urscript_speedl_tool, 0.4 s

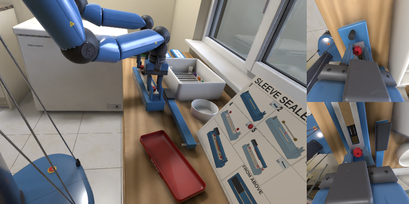R 45 389 715, 0 100 -1, 98 0 19, 33. L -17 389 952, 0 100 0, 98 0 -20, 33. Base. Camera 1255, 6 54 84, 99 -11 0

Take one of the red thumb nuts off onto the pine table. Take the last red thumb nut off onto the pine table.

speedl(in_tool([0.001, -0.002, 0.001, 0.01, 0.01, 2.09]), a=5) # right
rq_move(165) # right
speedl(in_tool([-0.002, 0.000, 0.000, 0.00, 0.00, 2.09]), a=5) # left
rq_move(165) # left
set_base([0.000, 0.000, 0.000])
